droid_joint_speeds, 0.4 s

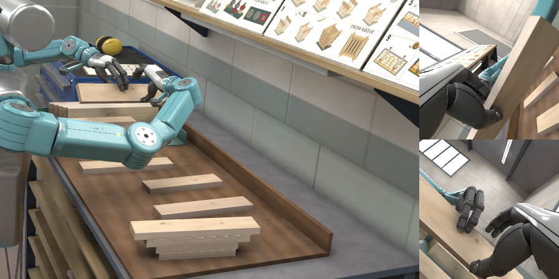R joints 88 3 -54 61 133 -60 -64, 529 152 225, -19 76 -62, -15 60 79, 59, tips 15 10 125, 21 84 126, 4 85 126. L joints 83 80 -54 129 121 -30 -39, 472 169 221, 47 -48 -74, -17 77 -61, 12, tips 16 -30 124, 21 -57 125, 5 -57 126. Torso joints 202. Base. Camera -123 -1660 696, 42 85 -31, 90 -42 10

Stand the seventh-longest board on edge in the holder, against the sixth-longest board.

[0.08, 0.10, -0.05, 0.14, -0.08, 0.03, 0.20, 0.28, -0.001, -0.004, 0.002, 0.000, 0.002, 0.000, 0.000, 0.002, 0.000, -0.04, 0.03, 0.11, -0.26, 0.27, -0.42, -0.40, 0.99, 0.000, 0.000, 0.000, 0.000, 0.000, 0.000, 0.000, 0.000, 0.000, 0.000, 0.000, 0.000, 0.000]
